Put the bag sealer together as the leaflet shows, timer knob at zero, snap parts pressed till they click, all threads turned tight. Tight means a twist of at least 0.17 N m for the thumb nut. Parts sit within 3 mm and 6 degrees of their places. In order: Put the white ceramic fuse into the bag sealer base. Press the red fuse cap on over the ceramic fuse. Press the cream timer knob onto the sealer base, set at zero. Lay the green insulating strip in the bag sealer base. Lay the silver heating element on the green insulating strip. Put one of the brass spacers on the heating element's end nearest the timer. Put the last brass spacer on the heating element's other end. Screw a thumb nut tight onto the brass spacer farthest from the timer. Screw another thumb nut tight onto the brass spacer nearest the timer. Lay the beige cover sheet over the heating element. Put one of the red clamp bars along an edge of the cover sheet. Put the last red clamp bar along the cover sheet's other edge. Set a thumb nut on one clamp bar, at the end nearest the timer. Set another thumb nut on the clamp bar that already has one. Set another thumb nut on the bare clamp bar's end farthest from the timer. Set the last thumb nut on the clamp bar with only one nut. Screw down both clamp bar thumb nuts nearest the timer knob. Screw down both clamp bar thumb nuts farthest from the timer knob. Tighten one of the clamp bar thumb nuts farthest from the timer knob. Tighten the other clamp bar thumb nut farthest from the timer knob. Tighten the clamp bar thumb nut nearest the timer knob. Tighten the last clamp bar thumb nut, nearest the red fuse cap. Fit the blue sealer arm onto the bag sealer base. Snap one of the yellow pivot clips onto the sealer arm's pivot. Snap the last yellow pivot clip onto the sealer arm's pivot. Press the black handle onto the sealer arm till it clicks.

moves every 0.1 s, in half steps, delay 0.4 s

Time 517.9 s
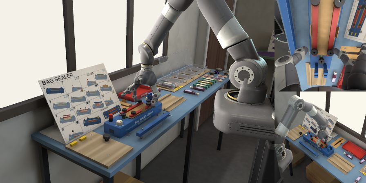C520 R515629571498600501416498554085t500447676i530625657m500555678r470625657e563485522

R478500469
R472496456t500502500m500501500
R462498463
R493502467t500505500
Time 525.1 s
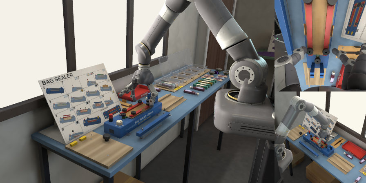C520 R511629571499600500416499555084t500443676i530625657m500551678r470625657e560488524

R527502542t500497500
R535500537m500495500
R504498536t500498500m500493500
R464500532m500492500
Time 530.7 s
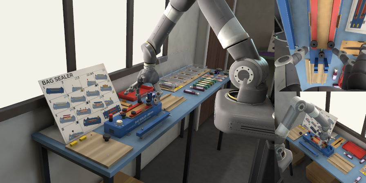C520 R517628576498600501416498555081t500447676i530625657m500551678r470625657e564486526

R495500465t500506500
R536498468
R541498498t500502500
R522500531
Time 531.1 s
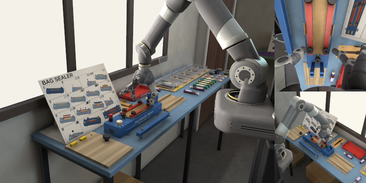C520 R510629571498600501416498555085t500442676i530625657m500550678r470625657e560488524

R527502542
R537500536t500499500m500496500
R505500535m500493500
R462502533m500492500
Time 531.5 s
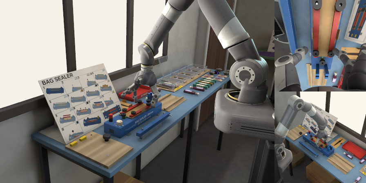C520 R515628568498600501416497554083t500447676i530625657m500554678r470625657e562485521

R457502503m500498500
R481500470m500501500
R493496467t500502500
Rt500504500
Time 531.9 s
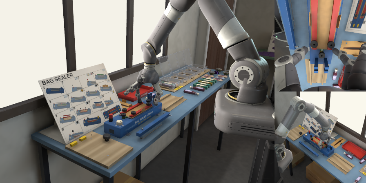C520 R517629576498600501416498555081t500447676i530625657m500551678r470625657e564486526

hold
Rt500505500
R494500499t500506500
R479500490
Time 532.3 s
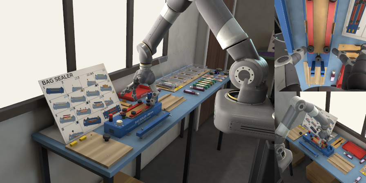C520 R513629573498600501416498555084t500444676i530625657m500551678r470625657e561487524

R467500478t500507500
R496500467t500508500
R534500467t500508500
R539498499t500502500
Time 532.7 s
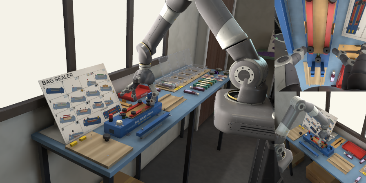C520 R512629573499600501417499555084t500444676i530625657m500551678r470625657e561487524

R525498532t500498500
R526502541t500497500
R535502537t500497500m500495500
R505500535m500493500
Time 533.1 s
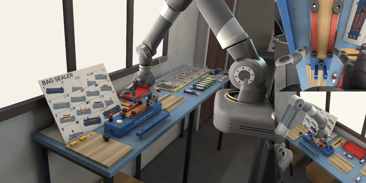C520 R514629567498600501416498555077t500450676i530625657m500551678r470625657e561486521

R464500532m500493500
R460502504m500498500
R478502469m500501500
R472498456m500501500
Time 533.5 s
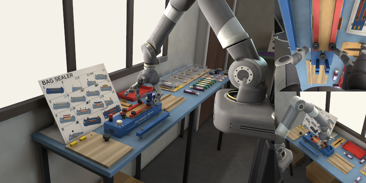C520 R519629574498600501416498555082t500448676i530625657m500553678r470625657e564485525

R462498463
R495500465t500505500
R536500468t500506500
R540498496t500502500
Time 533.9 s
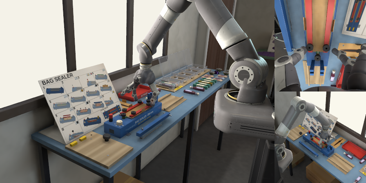C520 R513629574499600500416499555083t500444676i530625657m500550678r470625657e561488525

R522498531
R527502542
R536502539
R505500535m500493500
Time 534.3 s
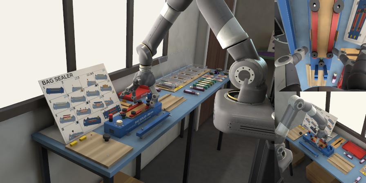C520 R514628567498600501416497555082t500447676i530625657m500553678r470625657e562485521

R464502532m500493500
R459502502m500498500
R478500469m500501500
R472498456m500501500
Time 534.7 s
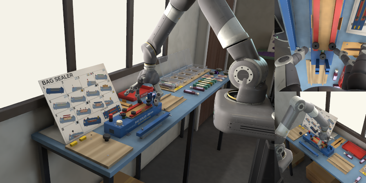C520 R519628575498600501416498555083t500447676i530625657m500553678r470625657e564485525

R461500465
R487500482t500506500
R525500498
R531498509t500506500
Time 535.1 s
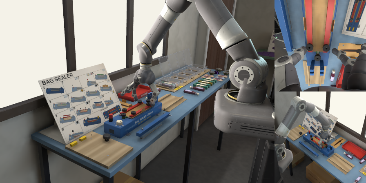C520 R513629574499600501416498555083t500444676i530625657m500550678r470625657e561488525

R517500513t500503500
R505500508t500499500
Rt500499500
Rt500499500
